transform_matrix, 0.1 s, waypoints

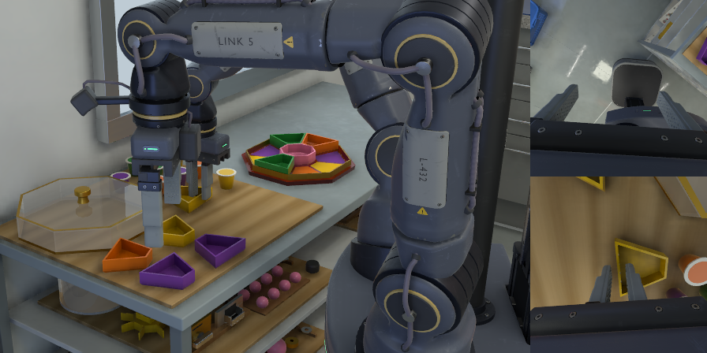R 429 -372 41, 0 0 -100, 92 -39 0, 19. L 386 199 265, 0 0 -100, 0 -100 0, 110. Base. Camera 202 1103 705, 6 -92 -39, -100 -7 2
right matrix: 0.395 0.919 -0.003 0.429 0.919 -0.395 -0.001 -0.372 -0.002 -0.002 -1.000 0.041; gripper: 0.019
left matrix: 1.000 0.000 -0.002 0.386 0.000 -1.000 0.001 0.199 -0.002 -0.001 -1.000 0.265; gripper: 0.110
base: 0.000 0.000 0.000

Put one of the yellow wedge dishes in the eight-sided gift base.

right matrix: 0.395 0.919 -0.002 0.429 0.919 -0.395 -0.001 -0.372 -0.002 -0.002 -1.000 0.036; gripper: 0.000
left matrix: 1.000 0.000 -0.001 0.386 0.000 -1.000 0.000 0.198 -0.001 0.000 -1.000 0.265
